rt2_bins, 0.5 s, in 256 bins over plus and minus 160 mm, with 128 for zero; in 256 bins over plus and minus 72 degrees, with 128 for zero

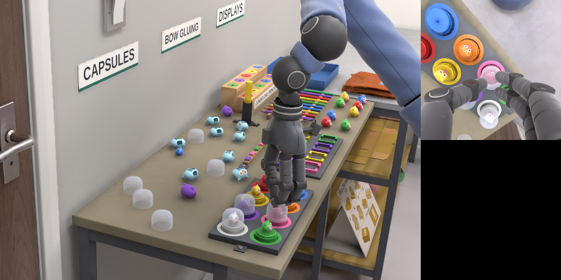R 547 -426 858, 1 0 -100, 41 91 1, 11, tips 0 -17 175, 15 16 177, -15 17 177. Base. Camera 1520 265 1452, -68 -63 -37, -69 72 5

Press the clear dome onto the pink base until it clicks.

0 128 128 120 128 128 128 255 128 130 127 128 128 128 128 128 128 128 128 128
